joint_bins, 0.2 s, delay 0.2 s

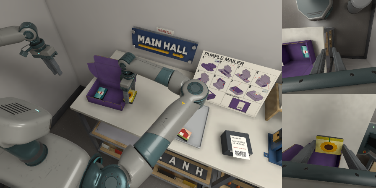R joints 102 28 -95 107 100 -88 -12, 559 -91 108, 0 0 -100, -100 -1 0, 88. L joints 133 62 -121 114 118 -83 48, 505 334 202, 0 -17 -98, -3 98 -17, 24. Torso joints 646. Base. Camera -5 -351 924, 58 20 -79, 33 -94 1

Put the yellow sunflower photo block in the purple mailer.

126 104 127 106 127 130 130 156 128 128 128 128 128 128 128 48 127 128 128 128
